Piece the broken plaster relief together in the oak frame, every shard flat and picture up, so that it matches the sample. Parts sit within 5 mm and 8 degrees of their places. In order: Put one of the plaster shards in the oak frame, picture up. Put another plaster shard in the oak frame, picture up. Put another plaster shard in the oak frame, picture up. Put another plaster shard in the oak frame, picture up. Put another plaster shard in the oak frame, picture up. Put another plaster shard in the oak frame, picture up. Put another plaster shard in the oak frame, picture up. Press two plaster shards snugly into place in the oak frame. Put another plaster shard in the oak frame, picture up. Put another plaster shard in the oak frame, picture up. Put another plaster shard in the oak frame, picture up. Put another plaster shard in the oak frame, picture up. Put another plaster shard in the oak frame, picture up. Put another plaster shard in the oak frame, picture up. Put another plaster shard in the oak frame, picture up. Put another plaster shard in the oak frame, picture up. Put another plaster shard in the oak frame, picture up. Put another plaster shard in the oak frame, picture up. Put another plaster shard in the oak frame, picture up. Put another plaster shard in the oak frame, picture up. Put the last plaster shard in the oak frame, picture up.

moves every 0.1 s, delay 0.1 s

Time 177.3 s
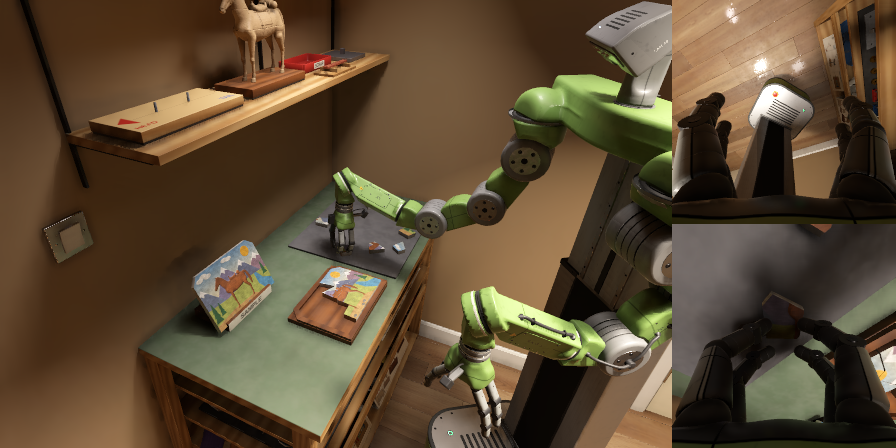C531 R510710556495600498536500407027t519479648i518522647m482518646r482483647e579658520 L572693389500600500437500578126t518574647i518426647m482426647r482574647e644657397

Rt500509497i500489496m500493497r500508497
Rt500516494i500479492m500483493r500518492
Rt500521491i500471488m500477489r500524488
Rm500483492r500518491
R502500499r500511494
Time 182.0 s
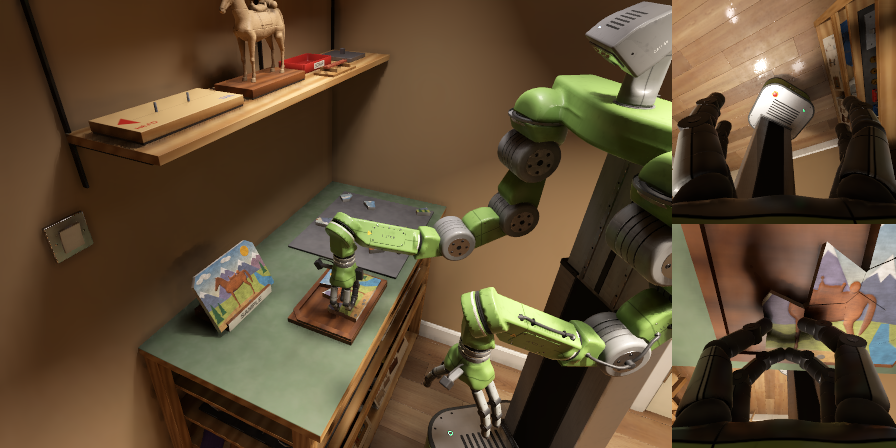C531 R513707478505600498536500593027t519480647i518523647m482506642r482495641e586655489 L572693389500600500437500578126t518574647i518426647m482426647r482574647e644657397

hold
R502500501t499517493i500475490m500493497r500507497
Rt499502497i500491496m500509502r500491502
R502499500t499486500i500511500m500527505r500471505
R502498500t500480500i500518500m500533505r500465505
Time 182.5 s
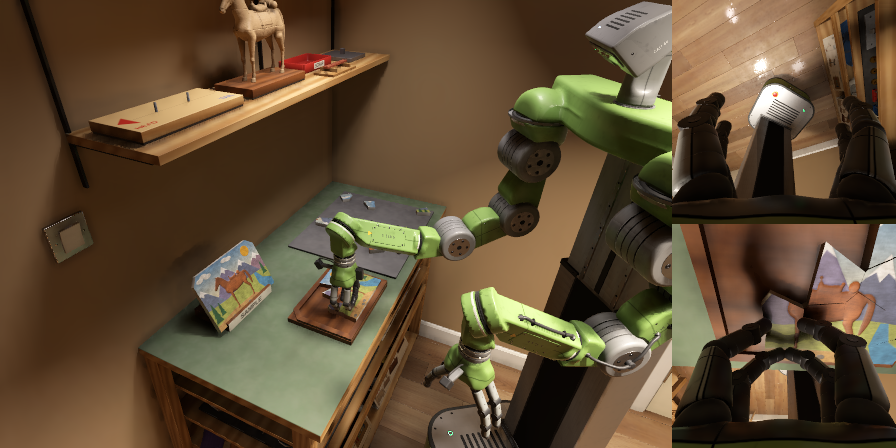C531 R513707478505600498536500593028t518477646i518522646m482514644r482488643e586655489 L572693389500600500437500578126t518574647i518426647m482426647r482574647e644657397

R502495500t500479501i500522501m500527503
R501493501t500489500i500513500
R501489502500501500500t500497500i500505500
R504486507500504500500
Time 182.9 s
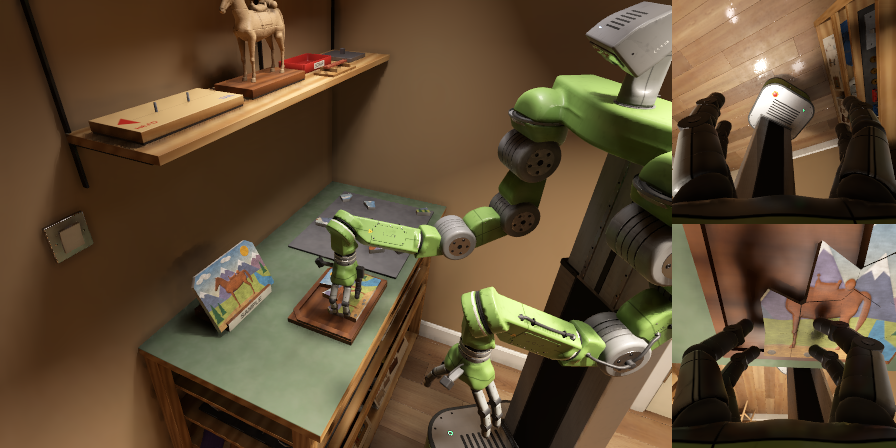C531 R513704478505600498536500593067t518458647i518541647m482540647r482460647e586654489 L572693389500600500437500578126t518574647i518426647m482426647r482574647e644657397

R510486523500513500500
R517489540500522500500
R522493552500528500500
R525497558500532500500
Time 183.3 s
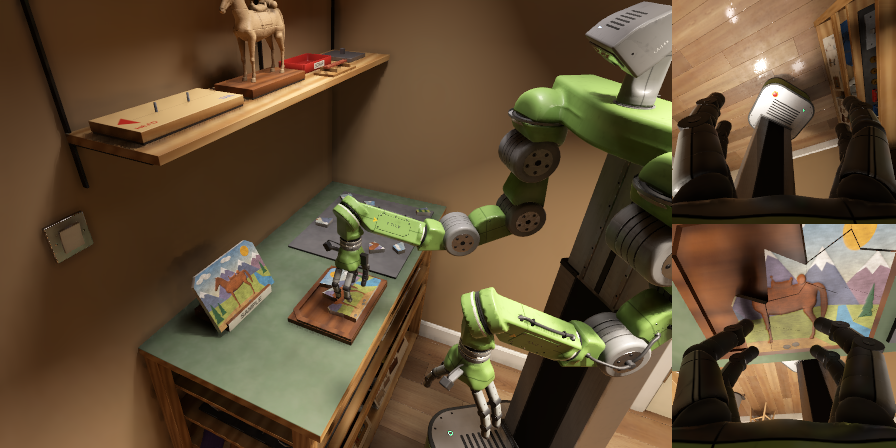C531 R519699493503600497561501579067t518459647i518541647m482540647r482460647e592655494 L572693389500600500437500578126t518574647i518426647m482426647r482574647e644657397

R526500560500533499500
R526501561500534499500
R525500560500534499500
R525500560501533499500
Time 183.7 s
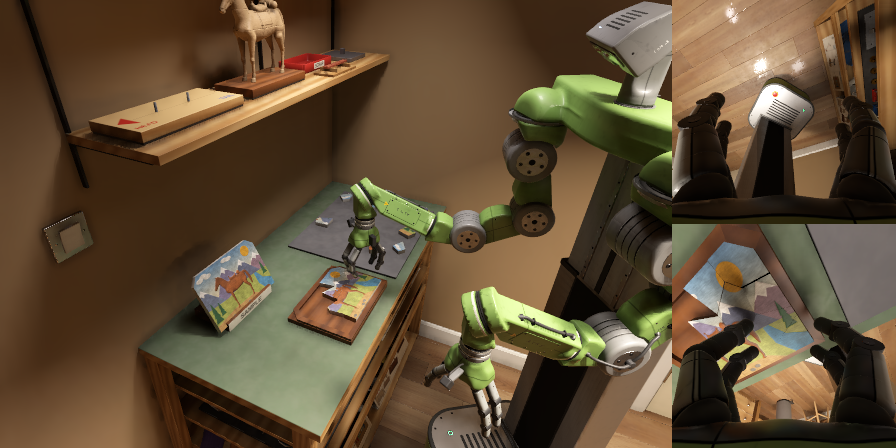C531 R529699519501600494591501541067t518459647i518541647m482540647r482460647e600657501 L572693389500600500437500578126t518574647i518426647m482426647r482574647e644657397

R527500560501533499500
R528500559501533499500
R531500557501533499500
R534500556501533499500
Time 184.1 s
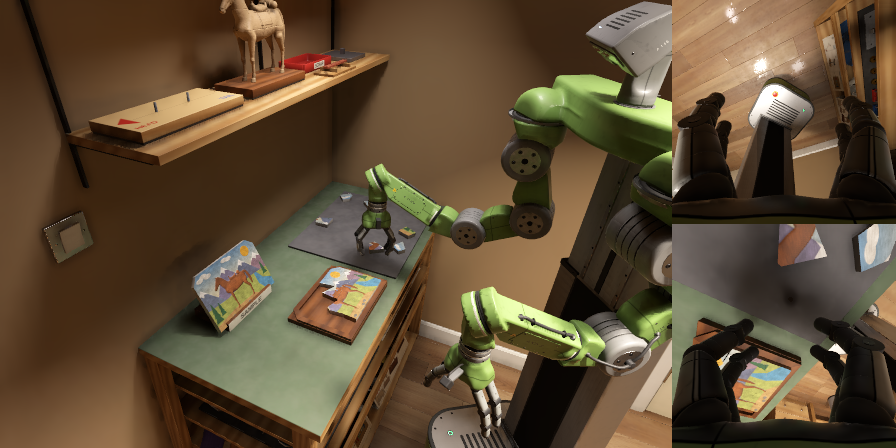C531 R541699544499600494600500493067t518459647i518541647m482540647r482460647e603658507 L572693389500600500437500578126t518574647i518426647m482426647r482574647e644657397

R537500554501532500500
R538500553501532500500
R539499552501532499500
R538500550501531499500
